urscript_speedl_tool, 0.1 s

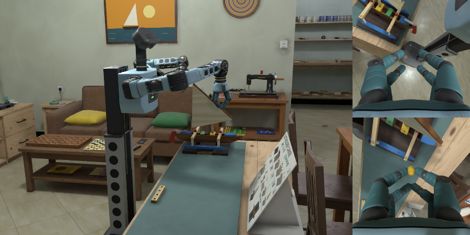R 240 399 1964, 5 100 3, 97 -5 23, 10, tips 18 -13 130, 19 13 130, -19 6 128, -19 -5 128. L 22 368 2421, -11 74 -66, -96 -26 -13, 26, tips 19 21 131, 19 -21 131, -19 -20 131, -19 20 131. Base. Camera 687, 0 23 97, 100 2 0

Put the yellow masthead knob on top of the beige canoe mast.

speedl(in_tool([0.128, 0.034, -0.128, -0.01, -0.03, -1.24]), a=5) # right
rq_move(255) # right
set_thumb([0.000, 0.000, 0.000]) # right
set_index([0.000, 0.000, 0.000]) # right
set_middle([0.000, 0.000, 0.000]) # right
set_ring([0.000, 0.000, 0.000]) # right
speedl(in_tool([0.000, 0.000, 0.000, 0.00, 0.00, 0.00]), a=5) # left
rq_move(195) # left
set_thumb([0.000, 0.000, 0.000]) # left
set_index([0.000, 0.000, 0.000]) # left
set_middle([0.000, 0.000, 0.000]) # left
set_ring([0.000, 0.000, 0.000]) # left
set_base([0.000, 0.000, 0.00])
